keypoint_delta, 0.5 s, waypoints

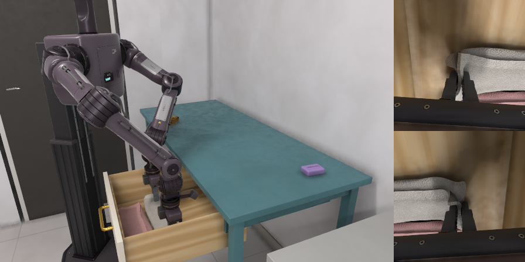R -110 705 859, -3 100 8, 38 8 -92, 7. L -199 706 1079, 3 100 -7, 38 -8 -92, 9. Base. Camera 1383, -1 35 94, 100 3 0

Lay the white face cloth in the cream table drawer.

R499526500490497531513502470 L500525500510498472490502527 B500500500
